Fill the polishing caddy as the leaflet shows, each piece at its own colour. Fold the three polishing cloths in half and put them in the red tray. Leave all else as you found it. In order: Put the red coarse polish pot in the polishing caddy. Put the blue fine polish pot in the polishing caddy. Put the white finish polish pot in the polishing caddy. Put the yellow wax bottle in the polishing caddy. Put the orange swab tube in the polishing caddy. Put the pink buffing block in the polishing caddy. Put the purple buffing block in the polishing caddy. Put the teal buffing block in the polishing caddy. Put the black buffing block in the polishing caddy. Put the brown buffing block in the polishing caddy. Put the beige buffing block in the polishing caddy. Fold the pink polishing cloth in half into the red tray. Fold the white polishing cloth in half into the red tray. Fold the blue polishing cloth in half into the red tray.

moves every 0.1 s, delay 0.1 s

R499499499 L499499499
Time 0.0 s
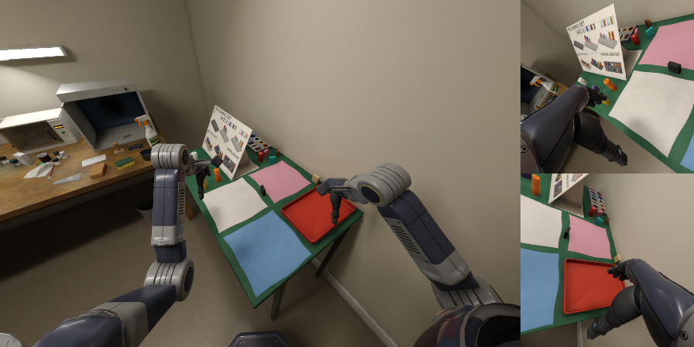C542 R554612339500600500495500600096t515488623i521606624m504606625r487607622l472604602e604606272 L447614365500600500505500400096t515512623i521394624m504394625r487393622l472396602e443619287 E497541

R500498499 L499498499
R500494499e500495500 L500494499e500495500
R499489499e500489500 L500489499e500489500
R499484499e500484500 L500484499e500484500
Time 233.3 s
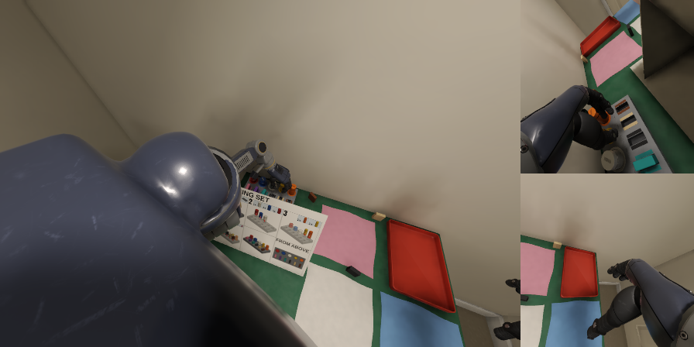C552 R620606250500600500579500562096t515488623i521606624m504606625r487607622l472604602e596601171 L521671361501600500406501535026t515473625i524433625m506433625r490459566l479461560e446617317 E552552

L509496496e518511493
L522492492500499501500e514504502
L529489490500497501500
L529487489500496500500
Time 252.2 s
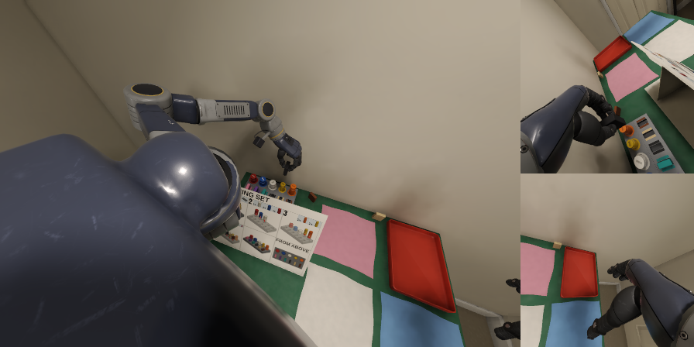C552 R620606250500600500579500562096t515488623i521606624m504606625r487607622l472604602e596601171 L525630360500600500407500536010t515465624i524441625m506440625r490457556l478458551e434557343 E552552

L493516501500501499500e499510499
L493518501e499512499
L493520501
L493521501
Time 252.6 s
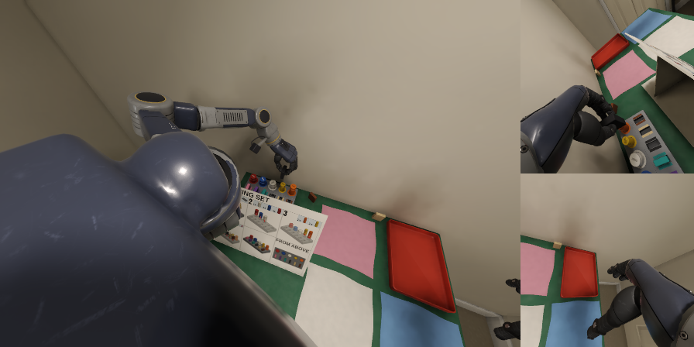C552 R620605250500600500579500562096t515488623i521606624m504606625r487607622l472604602e597601171 L522639361500600500407500537010t515465624i524441625m506440625r490457556l478458551e433563342 E552552

L493522501
L493524501
L493524501e501514498
L493524500e503513499
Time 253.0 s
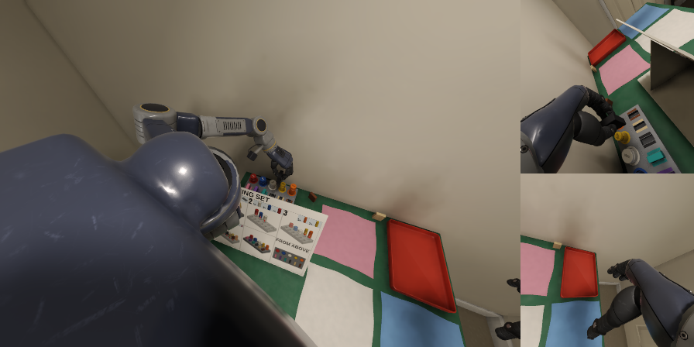C552 R620605250500600500579500562096t515488623i521606624m504606625r487607622l472604602e596601171 L519649362501600500407501537010t515465624i524441625m506440625r490457556l478458551e433570341 E552552

L494523499500500500500e502514498
L494522498e501515497
L494520498500499500500e501513497
L494518497499499500500e501512497
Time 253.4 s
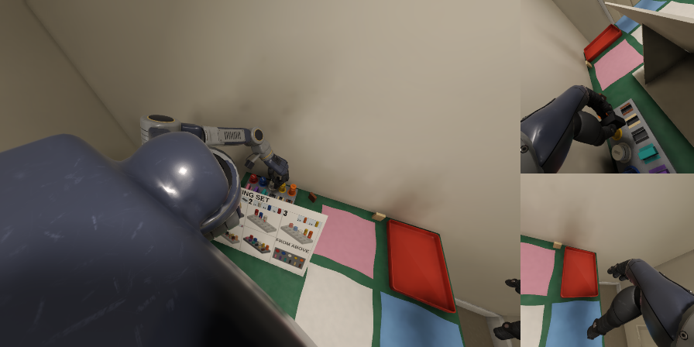C552 R620606250500600500579500562096t515488623i521606624m504606625r487607622l472604602e596601171 L517659362501600500407501537010t515465624i524441625m506440625r490457556l478458551e433575340 E552552

L494517497e501511497
L495516497
L496514497500499500500
L496512497
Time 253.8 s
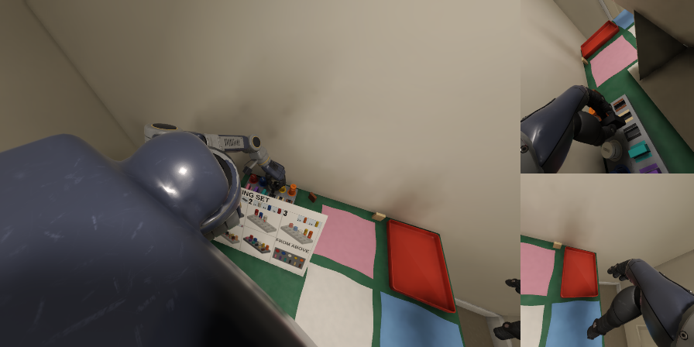C552 R620606250500600500579500562096t515488623i521606624m504606625r487607622l472604602e596601171 L514667362501600498407501536010t515465624i524441625m506440625r490457556l478458551e434580338 E552552

L497511498
L498506498
hold
hold
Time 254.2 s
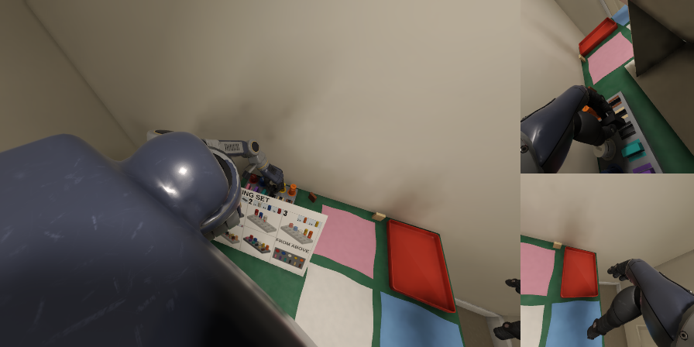C552 R620606250500600500579500562096t515488623i521606624m504606625r487607622l472604602e596601171 L513672361501600498406501535010t515465624i524441625m506440625r490457556l478458551e434583337 E552552

hold
L499503499
L499507499500500499500
L499511499
L499512500500501498500e504509499
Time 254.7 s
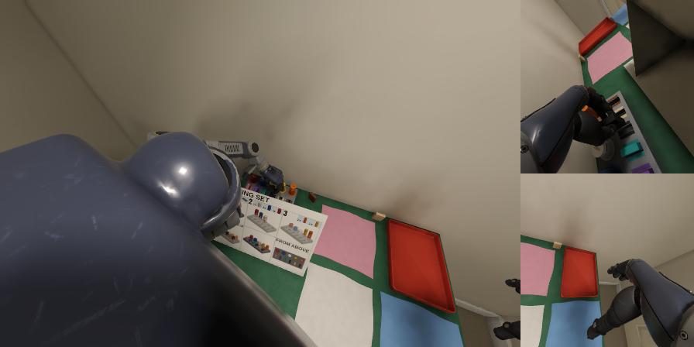C552 R620606250500600500579500562096t515488623i521606624m504606625r487607622l472604602e596601171 L513673361501600498406502535010t515465624i524441625m506440625r490457556l478458551e434585337 E552552

L499513499
L498513500501500498500
L499511499
L499508499
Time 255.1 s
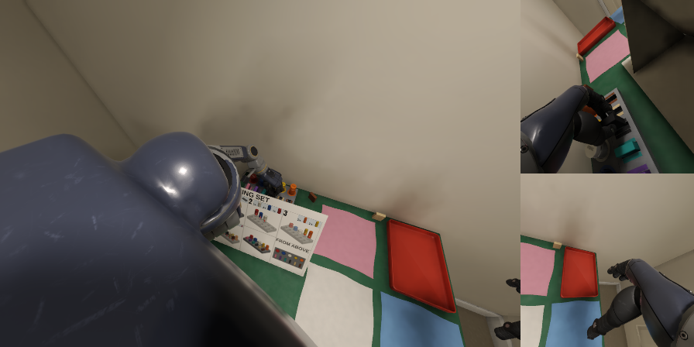C552 R620606250500600500579500562096t515488623i521606624m504606625r487607622l472604602e596601171 L513679361504600498407504536010t515465624i524441625m506440625r490457556l478458551e435589335 E552552

L499504499
hold
hold
L500500499500501499500
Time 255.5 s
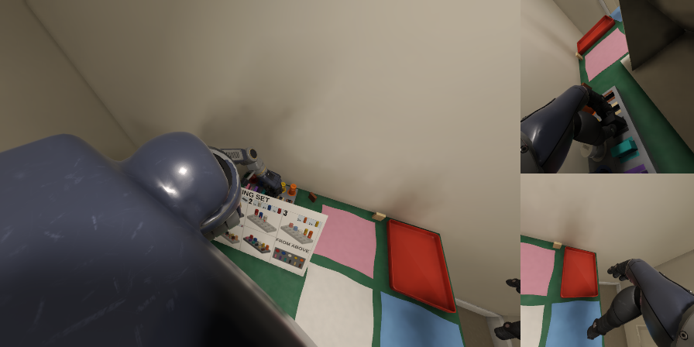C552 R620606250500600500579500562096t515488623i521606624m504606625r487607622l472604602e596601171 L513681361504600499407504536010t515465624i524441625m506440625r490457556l478458551e436591334 E552552

L500501500
L499502500500502500500
L499503499
L500503499
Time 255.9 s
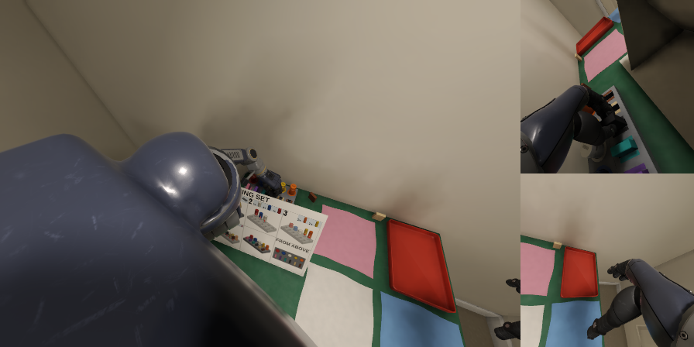C552 R620606250500600500579500562096t515488623i521606624m504606625r487607622l472604602e596601171 L513682361505600498408505538010t515465624i524441625m506440625r490457556l478458551e436592334 E552552

L500503499
L500503499
L499504499
L499503499
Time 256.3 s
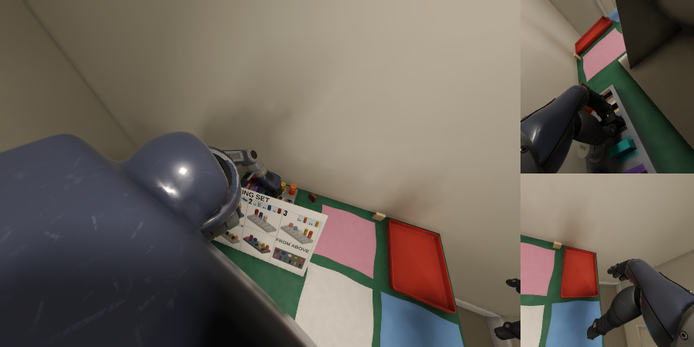C552 R620606250500600500579500562096t515488623i521606624m504606625r487607622l472604602e596601171 L513684361505600498408505538010t515465624i524441625m506441625r490457556l478458551e437594334 E552552

L500503499
L500503499
L500503499
L500503499
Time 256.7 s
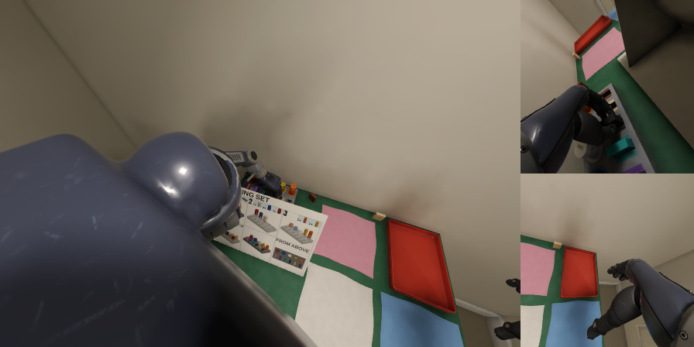C552 R620606250500600500579500562096t515488623i521606624m504606625r487607622l472604602e596601171 L513686361505600498408505538010t515465624i524441625m506441625r490457556l478458551e438594334 E552552

L499503499i498507498m500507497
L499503499
L500503499
L500503499
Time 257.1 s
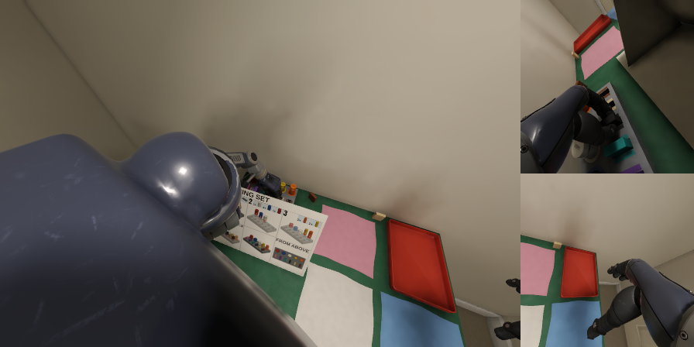C552 R620606250500600500579500562096t515488623i521606624m504606625r487607622l472604602e596601171 L513687361505600498408505538010t515465624i523441625m507441625r490457556l478458551e438596334 E552552

hold
hold
L500499499
hold
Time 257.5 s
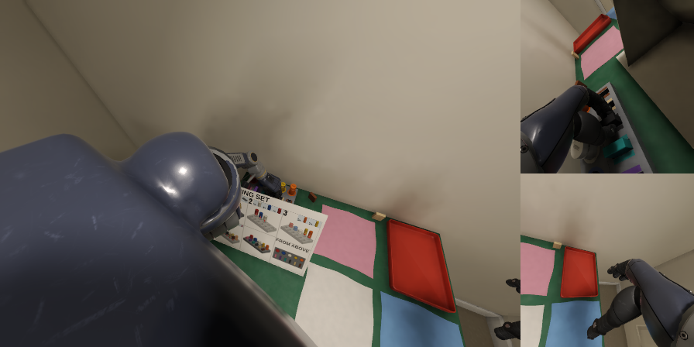C552 R620606251500600500579500562096t515488623i521606624m504606625r487607622l472604602e596601171 L513688361505600498408505538009t515465624i523441625m507441625r490457556l478458551e439596334 E552552

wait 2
L499500499t501492498i499504499m499504498
Lt500499500i500501500m500501500
Lt500501500i500499500m500499500
Lt500502500i500497500m500497500
Lt500503500i500496500m500496500
